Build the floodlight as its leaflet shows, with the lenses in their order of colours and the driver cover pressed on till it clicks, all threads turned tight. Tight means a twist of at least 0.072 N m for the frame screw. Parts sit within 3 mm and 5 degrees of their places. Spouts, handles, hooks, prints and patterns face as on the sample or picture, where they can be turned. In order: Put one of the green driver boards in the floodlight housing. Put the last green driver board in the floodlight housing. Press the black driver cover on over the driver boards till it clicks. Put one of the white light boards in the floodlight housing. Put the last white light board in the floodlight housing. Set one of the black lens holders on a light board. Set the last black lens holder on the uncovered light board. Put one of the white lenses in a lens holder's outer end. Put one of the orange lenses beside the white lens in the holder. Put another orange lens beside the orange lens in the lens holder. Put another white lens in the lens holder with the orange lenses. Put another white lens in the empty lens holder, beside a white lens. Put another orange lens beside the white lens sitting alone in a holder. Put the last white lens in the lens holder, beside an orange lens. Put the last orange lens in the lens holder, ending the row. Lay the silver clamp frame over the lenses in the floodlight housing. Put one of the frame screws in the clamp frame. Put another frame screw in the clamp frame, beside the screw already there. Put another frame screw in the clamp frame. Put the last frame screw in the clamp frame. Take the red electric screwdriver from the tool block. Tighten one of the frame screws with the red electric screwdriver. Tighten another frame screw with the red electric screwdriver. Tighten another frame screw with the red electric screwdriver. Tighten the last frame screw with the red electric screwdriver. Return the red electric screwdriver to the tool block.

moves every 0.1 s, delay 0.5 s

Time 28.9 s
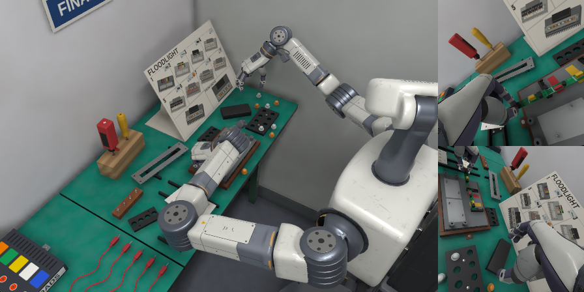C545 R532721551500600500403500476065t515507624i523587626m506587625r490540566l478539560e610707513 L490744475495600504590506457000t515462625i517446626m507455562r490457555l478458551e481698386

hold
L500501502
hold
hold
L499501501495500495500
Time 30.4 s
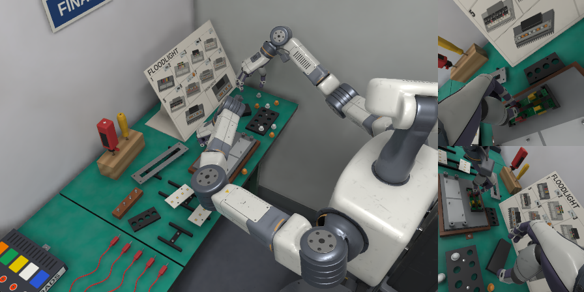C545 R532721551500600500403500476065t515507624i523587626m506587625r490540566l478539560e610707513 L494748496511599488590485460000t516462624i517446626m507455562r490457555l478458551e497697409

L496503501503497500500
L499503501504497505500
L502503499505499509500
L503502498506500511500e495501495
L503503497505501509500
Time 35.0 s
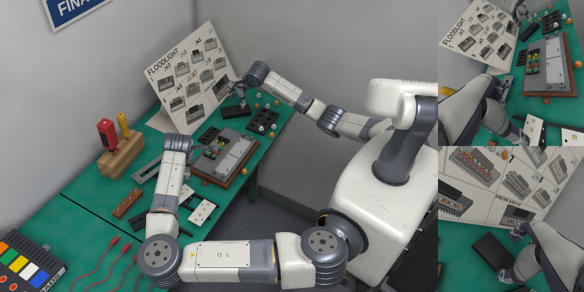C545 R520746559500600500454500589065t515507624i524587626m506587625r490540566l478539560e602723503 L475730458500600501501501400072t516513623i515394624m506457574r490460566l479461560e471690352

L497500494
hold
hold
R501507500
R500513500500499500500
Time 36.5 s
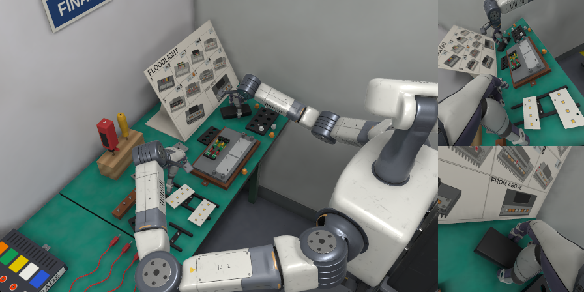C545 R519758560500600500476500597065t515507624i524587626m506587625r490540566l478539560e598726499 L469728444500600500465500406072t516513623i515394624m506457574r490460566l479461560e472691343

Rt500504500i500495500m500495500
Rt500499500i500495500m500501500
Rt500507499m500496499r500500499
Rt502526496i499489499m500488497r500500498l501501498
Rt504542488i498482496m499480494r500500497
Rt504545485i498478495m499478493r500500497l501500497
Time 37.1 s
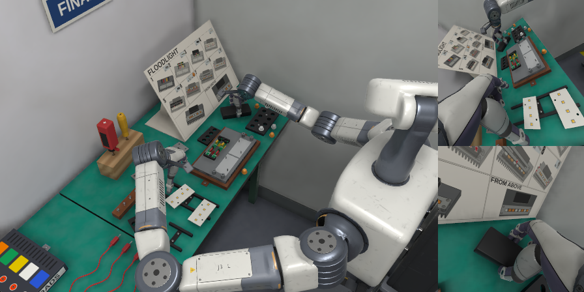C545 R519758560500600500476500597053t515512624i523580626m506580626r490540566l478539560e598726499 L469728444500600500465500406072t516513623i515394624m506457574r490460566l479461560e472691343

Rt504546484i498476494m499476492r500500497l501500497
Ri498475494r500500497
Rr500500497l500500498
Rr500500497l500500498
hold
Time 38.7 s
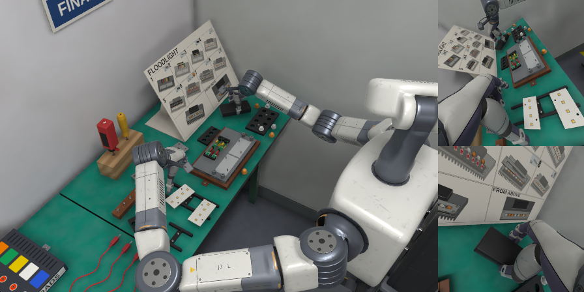C545 R518750556500600500469500595048t515515625i523578626m506578625r490541557l478541551e599726500 L469728444500600500465500406072t516513623i515394624m506457574r490460566l479461560e472691343

R482495447499481500500
R482497448500481500500
R482500449500482500500
R484504454499483500500
R488507465499487500500
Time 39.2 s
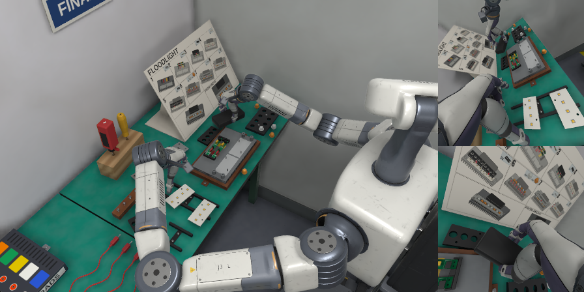C545 R509742529500600501438499578048t515515625i523578626m506578625r490543556l478542551e599729497 L469727444500600500465500406072t516513623i515394624m506457574r490460566l479461560e472691343

R493508479500491500500
R497505490500496500500
hold
hold
hold
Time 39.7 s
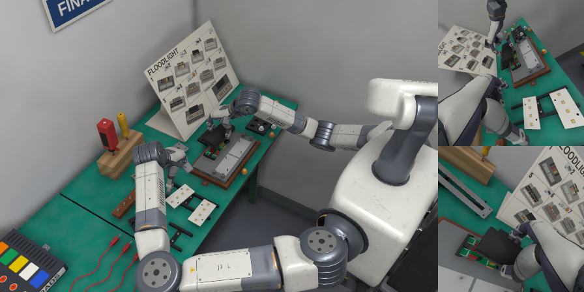C545 R501742504500600500417500556048t515515625i523578626m506578625r490543556l478542551e595732492 L469728444500600500465500406072t516513623i515394624m506457574r490460566l479461560e472691343

R500500501
R500501501500499499500
R500502501
R500502501
R500504500
R500505500
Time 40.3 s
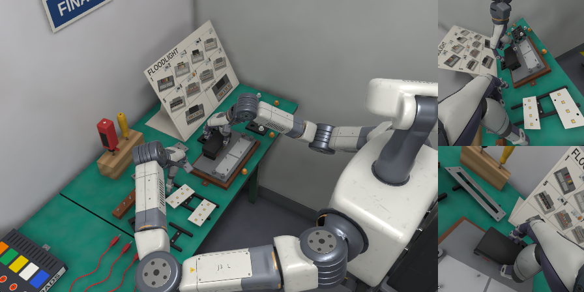C545 R499744500500600500414500551048t515515625i523578626m506578625r490543556l478542551e595733491 L469728444500600500465500406072t516513623i515394624m506457574r490460566l479461560e472691343

R500508500
R500509500t503545484
R500510500
R500509500
R500506500
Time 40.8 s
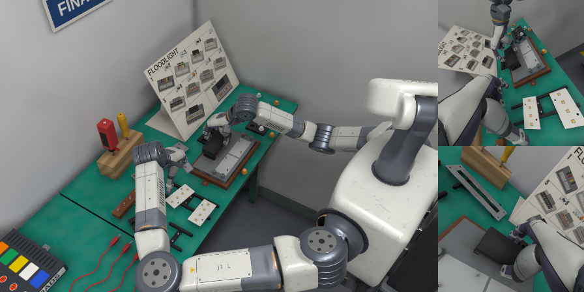C545 R499745501501600500413500550048t515515625i523578626m506578625r490543556l478542551e595733491 L469728444500600500465500406072t516513623i515394624m506457574r490460566l479461560e472691343

hold
hold
R500505500
R500510500
R500514500
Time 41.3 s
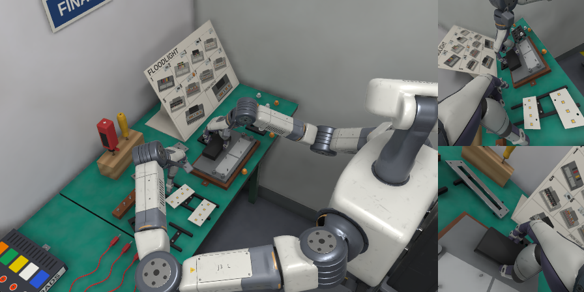C545 R499749500501600500413500550048t515515624i523578626m506578625r490543556l478542551e596734490 L469728444500600500465500406072t516513623i515394624m506457574r490460566l479461560e472691343

R500518500
R501522501
R501526501
R501526501
hold
hold
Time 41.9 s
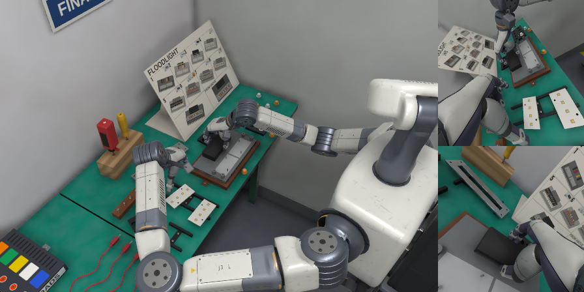C545 R499750500500600501414499550048t514515624i523578625m506578625r490543556l478542551e597735490 L469727444500600500465500406072t516513623i515394624m506457574r490460566l479461560e472691343

R502517500
R502510500
R501505500e501498503
R502500500
R502497500
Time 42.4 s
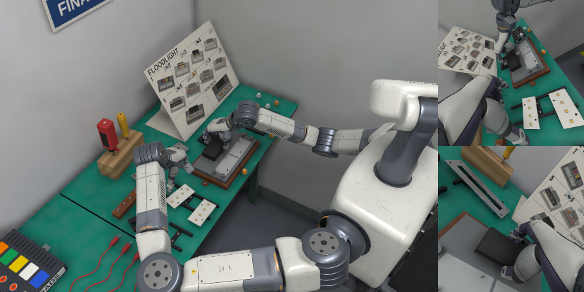C545 R499751501498600501414498550048t514513624i523577625m506577624r490543556l478542551e597736490 L469727444500600501465500406072t516513623i515394624m506457574r490460566l479461560e472691343

R501496500
hold
hold
R501497500
R501498500t503536491i499483497m499483496
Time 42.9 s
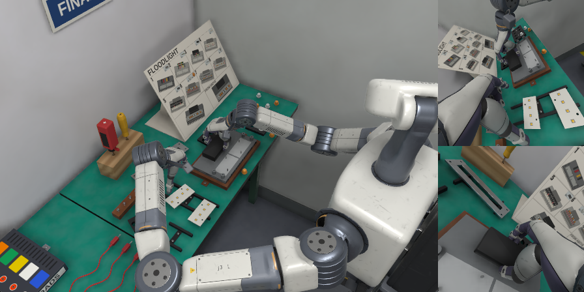C545 R499750501500600501414500550048t514514624i523577625m506577624r490543556l478542551e597735491 L469728444500600500465500406072t516513623i515394624m506457574r490460566l479461560e472691343

R501499500t501513498i500494499m500494499
Rt500499500i500501500m500501500
Rt500497500i500503500m500503500
R500498500t500495500i499505500m500504500
Rt500491499i500510500m500510500r500498504l501498503
Rt500494499i500508500r500499503l501497505
Rt500499500i501503500m500503501r500498507l501497505
Rr500499504l500499505
Rr500500504
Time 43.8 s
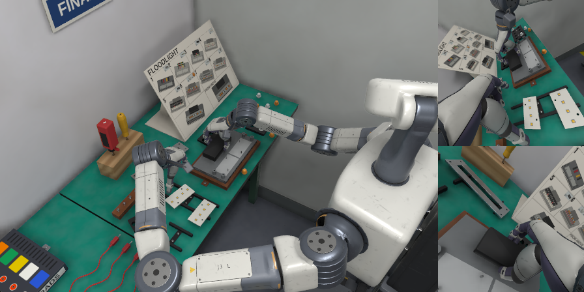C545 R499750501500600501414500550053t515511624i523579625m506579625r490543556l478542551e597735491 L469727444500600500465500406072t516513623i515394624m506457574r490460566l479461560e472691343

Rt501502500i500499500m500499500r500500502l500500503
Rr500500502
R500501499
Rr500500502
Rr500499501
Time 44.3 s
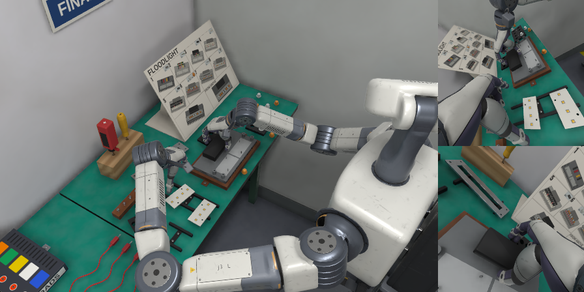C545 R499749501501600500414500550066t514506624i524587625m506587625r490541562l479539556e596734491 L469728444500600500465500406072t516513623i515394624m506457574r490460566l479461560e472691343

Rr500499501
hold
hold
R500492500 L509506493500502500500e500498493
R501484501500499500500 L520514486500505500500
R504477506500496501500 L530524479500507500500
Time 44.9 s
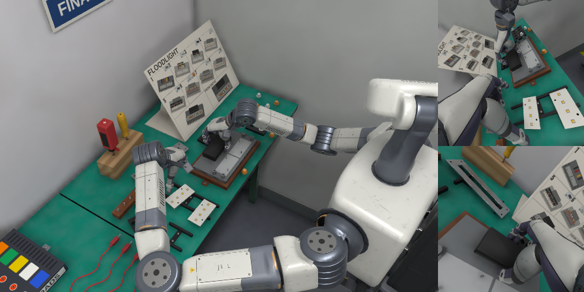C545 R499750500501600500414500550063t515508624i524586625m506586625r490540566l478539559e596734491 L469728444500600500465500406072t516513623i515394624m506457574r490460566l479461560e472691343

R509476514500491500500 L534531477500509500500
R517476527500487500500 L534539478500510500500
R524478538500484500500 L529542482500509500500
R529481545500482500500 L520539488500507499500
R530484546500481500500 L511531493500506500500
R530487545499482500500 L504518497
R530489546500482500500
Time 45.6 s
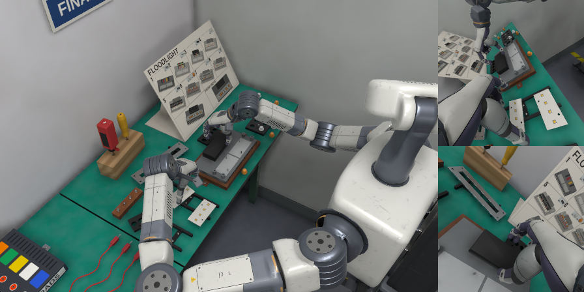C545 R502741504500600500410500543063t515508624i524586625m506586625r490540566l478539559e598730496 L480738436499600500455500411072t516513623i515394624m506457574r490460566l479461560e473695334

R531490547500482500500
R530491547500481500500
R530491546500482500500
R529493544500483500500
R525495538500485500500
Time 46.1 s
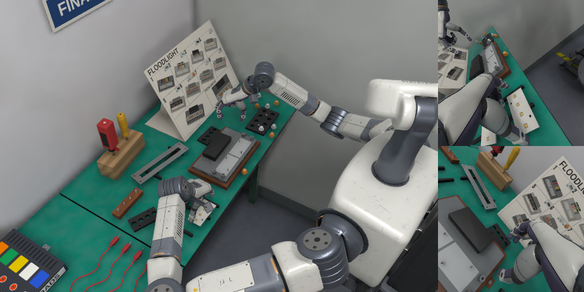C545 R514733523500600500401500517063t515508624i524586625m506586625r490540566l478539559e608724505 L488752432500600500446500416072t516513623i515394624m506457574r490460566l479461560e475700332

R519496528500488500500
R510498515
hold
hold
hold
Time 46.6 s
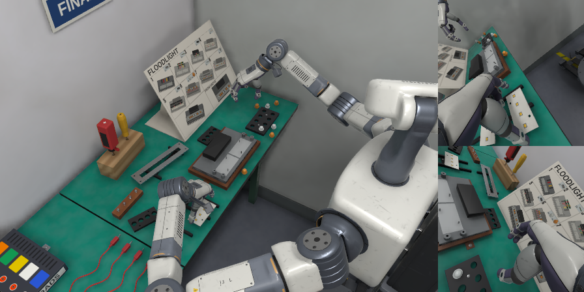C545 R529729546500600500401500486063t515508624i524586625m506586625r490540566l478539559e613714511 L488752432500600501447500415072t516513623i515394624m506457574r490460566l479461560e475700332

L499505499503500497500
L498510498506501495500
L498513498505500496500
L500510501e501501499
L503506505
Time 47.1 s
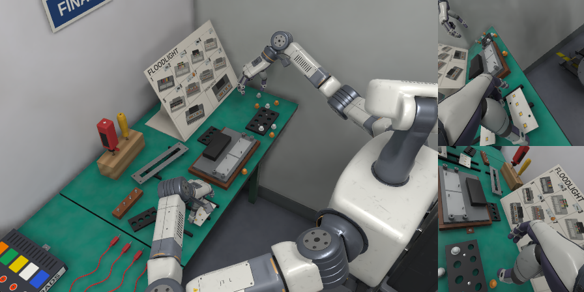C545 R534727554500600500403500476063t515508624i524586625m506586625r490540566l478539559e612709513 L488752432500600500447500415072t516513623i515394624m506457574r490460566l479461560e475700332

L505502507
L505500507
L504500506
L502502504497500502500
L500504501494500504500
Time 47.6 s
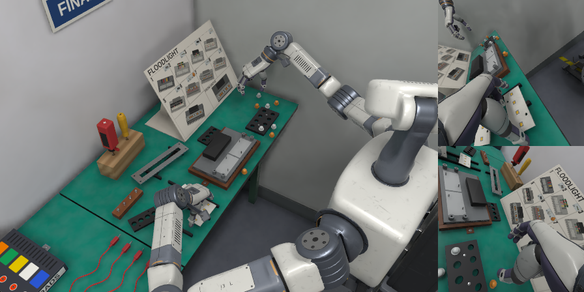C545 R534727554500600500403500476063t515508624i524586625m506586625r490540566l478539559e612709513 L488757432504600506447508416072t516513623i515394624m506457574r490460566l479461560e476702330

L499503499494500504500
hold
L500500500
Lt500490501i500505501
hold
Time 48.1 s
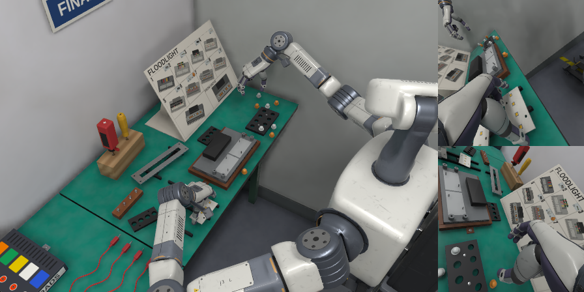C545 R534728554500600500403500476063t515508624i524586625m506586625r490540566l478539559e612709513 L489757434503600505446506416072t516513623i515394624m506457574r490460566l479461560e476702333

Lt499491501i499508501
Lt499497501i499506502
Lt500493502i500511503m500500499r500500499l500499499
Lt501491502i501511503m500500497r500500497l501500497
Lt501490502
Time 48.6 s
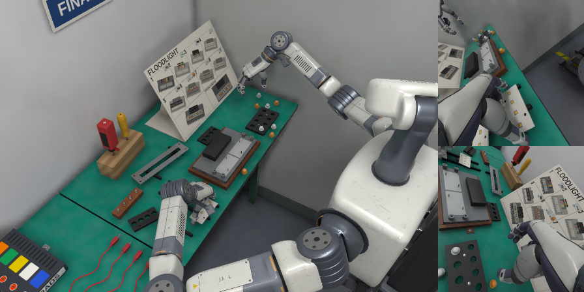C545 R534728554500600500403500476063t515508624i524586625m506586625r490540566l478539559e612709513 L489758434500600500446500416070t516511623i515396624m506457574r490460566l479461560e475702335

Li500509502m500500497r500500497l501500497
Lm501500497r500500497l501500497
Lm501500497
Lm500500497r500500497l500500498
hold
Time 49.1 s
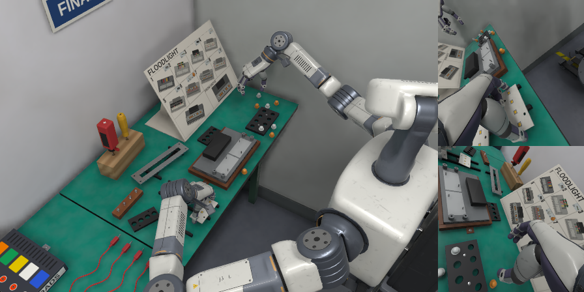C545 R534728554500600500403500476063t515508624i524586625m506586625r490540566l478539559e612709513 L489758434500600500446500416064t515507624i515400625m506457573r490460565l479461559e475702335

Lm500500497r500499498l500499499
L500500500
L500496500t500491501i501508501m500499498l500499499
L500491501r499499499l500499499
L502482505t500492501m500499500
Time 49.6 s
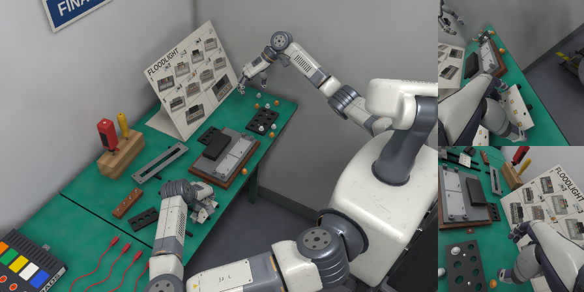C545 R534728554500600500403500476063t515508624i524586625m506586625r490540566l478539559e612709513 L489758434500600500446500416063t515506624i515399625m506457567r491460559l479461554e475702335

L505476512i500507502m500500501
L511474526r500500501l500500501
L517477538500499500500m500500501
L521482548
L521489550500499500500e499496549
L522494551
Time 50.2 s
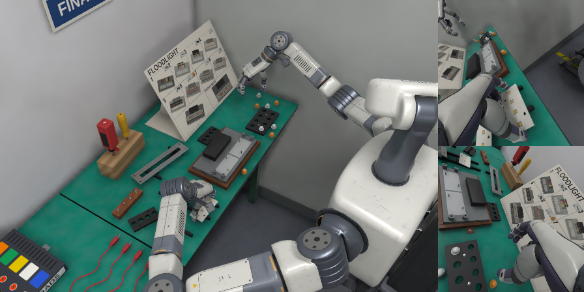C545 R534728554500600500403500476063t515508624i524586625m506586625r490540566l478539559e612709513 L490753435500600500446500416064t515506624i516399625m506456565r490459558l479459553e474700336

L521498551501499500500
L522503550
L520507548501498501500
L517511539
L511512527m500500501
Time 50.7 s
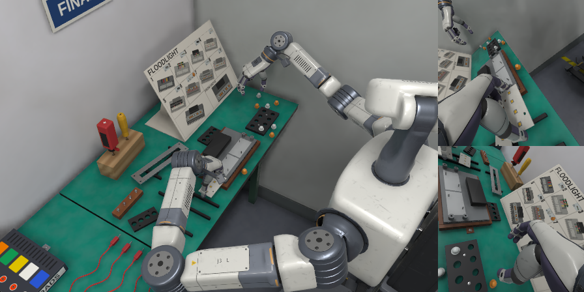C545 R534728554500600500403500476063t515508624i524586625m506586625r490540566l478539559e612709513 L497745453500600500447500415064t515506624i515399625m506456566r490459559l478459554e473699353

L506509513
hold
hold
hold
hold
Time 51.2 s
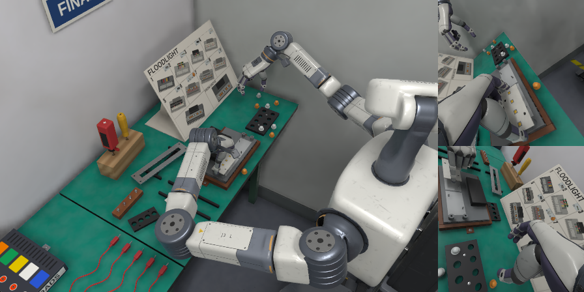C545 R534728554500600500403500476063t515508624i524586625m506586625r490540566l478539559e612709513 L507746477500600500449500414064t515506624i515399625m506456566r490459559l478459554e478700377

L500500499500500499500
hold
L500501499499500499500
L500502499
L500506500
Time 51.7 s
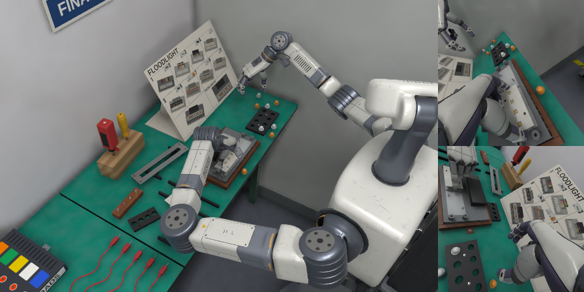C545 R534728554500600500403500476063t515508624i524586625m506586625r490540566l478539559e612709513 L508749481499600501449500414064t515506624i515399625m506456567r490459559l478459554e479702381

L500508500
L500506500
hold
hold
L500501500t500494501i499505501
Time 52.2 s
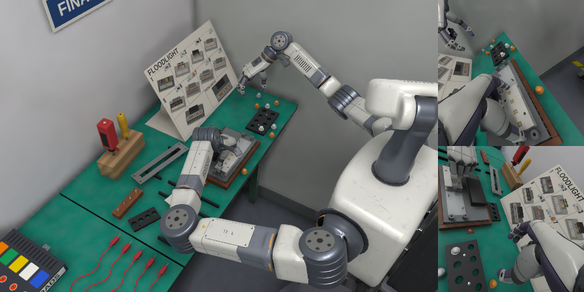C545 R534728554500600500403500476063t515508624i524586625m506586625r490540566l478539559e612709513 L508750480501600500449500414064t515506624i515399625m506456567r490459559l478459554e480702380

Lt500498500i500502500
Lt500501500i500499500
L500499500t500503500i501497499
Lt500505500i500496499
Lt500506499i500497499m500501503r500500502l500501502
Lt500503499m500501505r500502503l500501504
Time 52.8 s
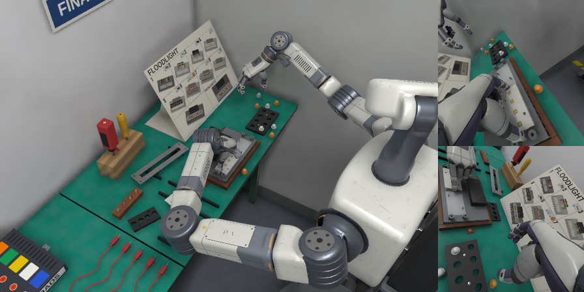C545 R534728554500600500403500476063t515508624i524586625m506586625r490540566l478539559e612709513 L508752480501600500449500414064t515506624i515399625m506456567r490459559l478459554e480703380

Lm500500505r500502504
Lm500500504l501501504
Ri500501500m500499500 Lr500500502
Rt500495501i498506501m499488496 Li500501500m500500502r500500502
Rt500488501i495513501m498470481
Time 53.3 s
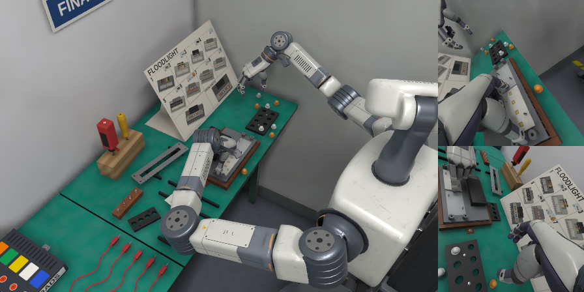C545 R534728554500600500403500476063t515508624i524586625m506586625r490540566l478539559e612709513 L508751480501600500449500414072t515512623i515394624m506457570r490459561l478460555e480703380

Rt500483499i494515499m499463463 Lr500499502
Rt500485498i493513497m501472460 Li500499500
Rm501487471
Ri498505498m501496487
Rm501498493
Rm500500495
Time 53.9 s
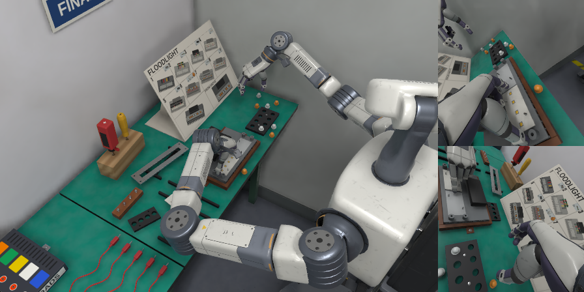C545 R534728554500600500403500476066t515500625i521597627m504564614r490540566l478539559e612709513 L508751480501600500449500414072t515512623i515395624m506456574r490461565l479461559e480703380

Rt500512502i500495501 L500496500e498493500
L500488500e497490499
Rt500508501i500496500 L495484497500501500500
Rt500503500 L487487490500502500500
L475492481500504500500
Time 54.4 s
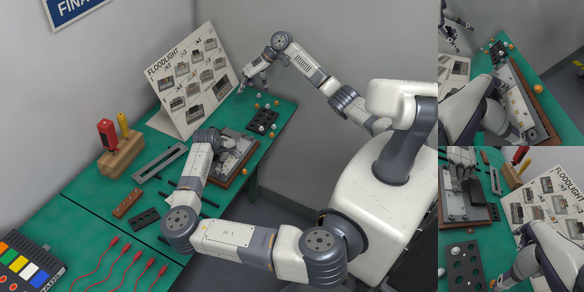C545 R534728554500600500403500476070t515488623i515603625m506543577r490540566l478539559e612709513 L508751480501600500449500414072t515512623i515394624m506456574r490460566l479461559e480703380

L465496473500505500500
L460499469500506500500
L458500468500506500500
Rt500504500i500503499 L458502467500506500500e493498472
Rt500519500i500488501m500500498r500500498l501501498 L458504468500506500500
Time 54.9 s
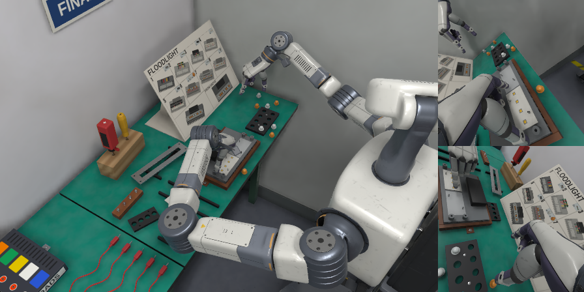C545 R534728554500600500403500476055t515498625i516594627m506544574r490540566l478539559e612709513 L507747479501600500448500415072t515512623i515394624m506456574r490460566l479461559e478700379

Rt500499499i500504498m501500500r500500501l501500500 L458506468500506500500
Rt500495499m500500501r500500501 L459509469500506500500
Ri499513497 L465512473500505501500
L475515481500504501500
L486513489
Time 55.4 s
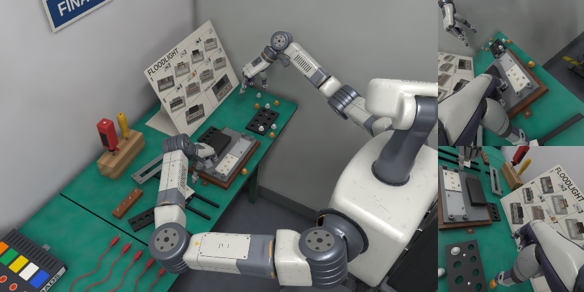C545 R534728554500600500403500476053t515500625i516593627m506544574r490540566l478539559e612709513 L488746464500600500440500420072t515512623i515394624m506456574r490460566l479461559e475700365

Rt500501500i500506498 L494507496499501500500
Rt500518501i500491501m500500498r500500498l500500499
Rt500499500i500505498m500499500r500500499l500500501
Rt500496500r500500501
Rm500500501r500500501l500500501 L500501500
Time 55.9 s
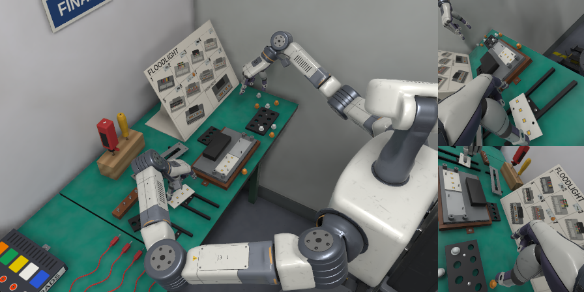C545 R534728554500600500403500476053t515500624i515592627m506544575r490540566l479539559e612709513 L469751450500600501433501426072t515512623i515394624m506456574r490460566l479461559e474702356

L500507500
Rt500499500i500505498 L500513499
L500516499
Rt500510501i500499500m500500499r500500499l500500499 L499513500e501502501
Rt501527499i501482501m500500497r500500497l500500498 L500508500
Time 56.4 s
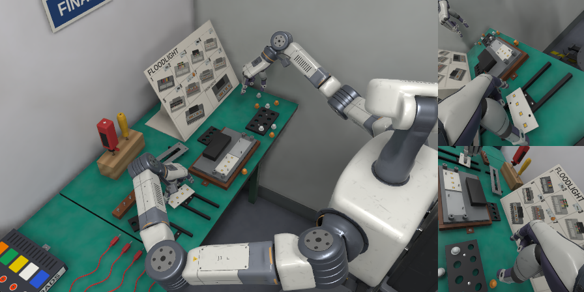C545 R534728554500600500403500476048t515503625i515590628m506543574r490540565l479539560e612709513 L468752448500600500432500426072t515512623i515394624m506456574r490460566l479461559e474702356

Rt502542494i502464498l501500497
Rt502538493i502465495m500500497r500500497
Rt499476500i499522496m500500502r500500502l500500502 Lt500489502i500505502
Ri498533498r500500502l500500502
Rt499463503i498535499
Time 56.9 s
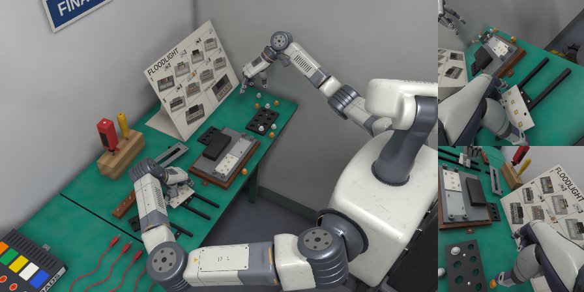C545 R534728554500600500403500476052t515501625i515592627m506544574r490540566l479539560e612709513 L468758448500600500432500426072t515512623i515394624m506456574r490460566l479461559e475704356

Rr500500501 Lt500498500i500504501
Lt500495501i500509502m500500498r500500498l500500499
Lt500493502i500511503m500500497r500500497l501500497
Lt500489502m500500497
Lm500500497r500500497
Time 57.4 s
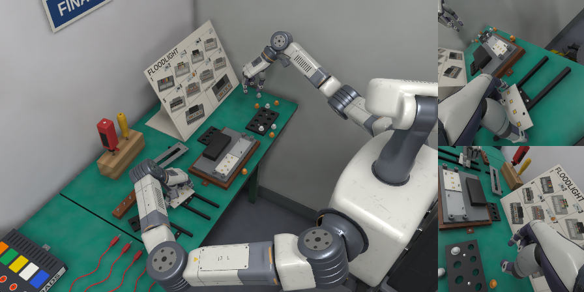C545 R534728554500600500403500476034t515514625i515582627m506543573r490540565l479539559e612709513 L468758448500600500432500426065t515506624i515397625m506456574r490460566l479461559e475704356

Lm500500497r500500497l500500497
L500501500500501500500t500490501m500500497
Lm500500497r500500497
Lm500500497l500499498
hold
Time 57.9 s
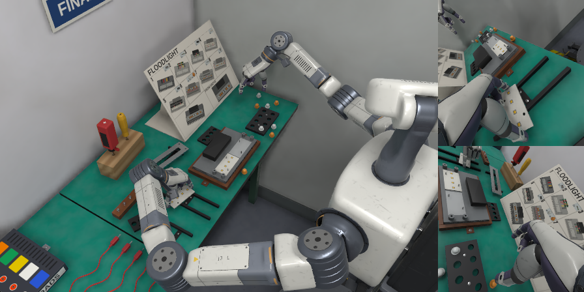C545 R534728554500600500403500476054t515499625i515594625m506544574r490540566l479539559e612709513 L468758448500600500432500426064t515506624i515399625m506456572r490460564l479461557e475704356

L500498501i500508502m500499498r500499498
L500494501t500491502l500499499
L502486503500499500500i500507502r500498499l500499500
L507478508500498500500
L517474517500497500500t500495500m500501501r499499501
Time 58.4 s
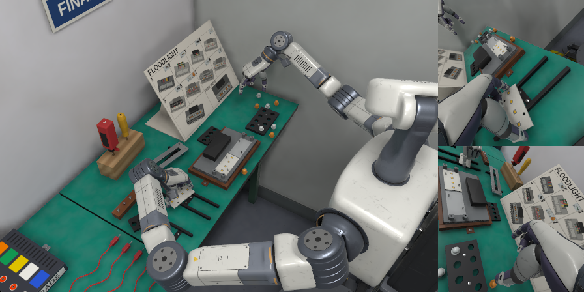C545 R534728554500600500403500476054t515499625i515594625m506544574r490540566l479539559e612709513 L468758448500600500432500427064t515506624i515399625m506456567r490460559l479460553e475704356

L528475528500497500500
L536479535500496500500t500503499i500496499m500501509r500502508l501502507e501491523
L540484539500496500500t500500499i500497498e502490529
L540488539500495500500t500498499e504492531
L538492537500496500500e507497531
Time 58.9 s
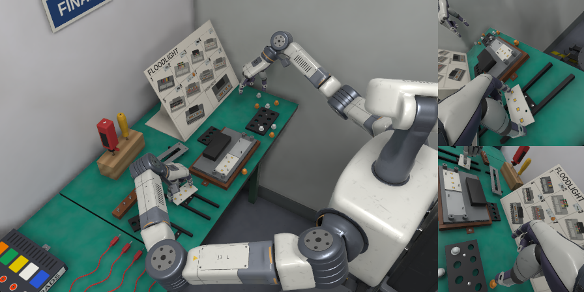C545 R534728554500600500403500476054t515499625i515594625m506544574r490540566l479539559e612709513 L470752450500600500433500426053t515498626i515406627m506455565r490458558l478459553e474702357

L523496523t500496500
L509499509t500494500i500496498
Li500491498
Lt500495500
L500500500t500496500
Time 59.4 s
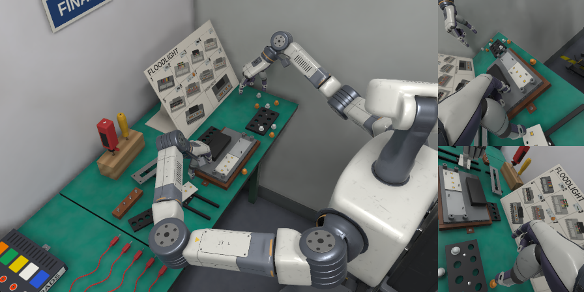C545 R534728554500600500403500476054t515499625i515594625m506544574r490540566l479539559e612709513 L488743468500600500438500421050t515497624i515406627m506456574r490460566l479461560e475698368

Lt500496500
Lt500496500
hold
Lt500497500
hold
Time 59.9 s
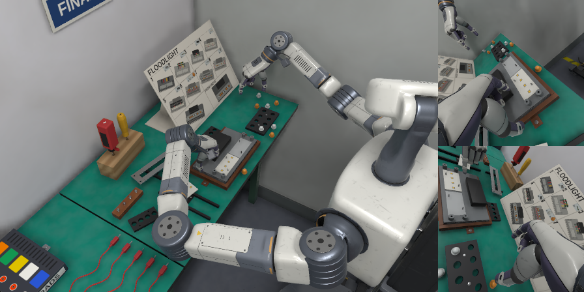C545 R534728554500600500403500476054t515499625i515594625m506544574r490540566l479539559e612709513 L492743472500600500439500421047t515489624i515400625m506456574r490460566l479461560e476698374

Lt500502500i499500500
Lt500498500i500505501m500500499r500500499l500500499
Li500504500m499500500r499500500l499500500
Lt499498500m499500500l500499500
Lt500498500i500502499m500500501l500500501
Li500504500l501500500
Li500505500r501500500
Lt500499500i500505500
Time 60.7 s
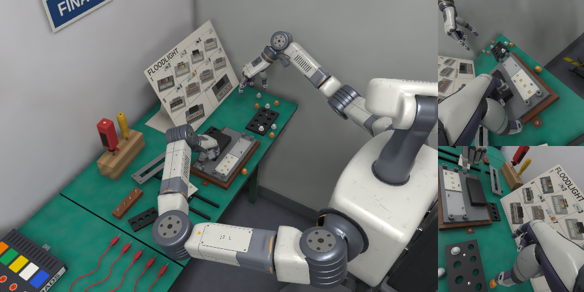C545 R534728554500600500403500476054t515499625i515594625m506544574r490540566l479539559e612709513 L492743472500600500439500421041t515485624i515402626m506456574r490460566l479461559e476698374

Li500505500
Li500505500
Lt500504500i500505500
Li500505500
Li500505500
Li500505500
